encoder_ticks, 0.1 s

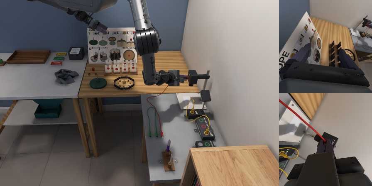R joints -54 35 -11 93 48 6 -67, 200 -522 204, 84 -41 -35, 49 31 82, 9. L joints 0 65 -38 107 -23 12 -138, 398 218 293, 39 -76 -52, -85 -51 10, 94. Torso joints 688. Base. Camera -847 -777 897, 69 37 -62, 49 -87 2
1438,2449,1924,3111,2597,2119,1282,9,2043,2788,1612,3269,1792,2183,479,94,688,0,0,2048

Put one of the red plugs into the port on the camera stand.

1446,2454,1931,3101,2593,2118,1290,0,2044,2786,1611,3268,1791,2183,479,94,688,0,0,2048
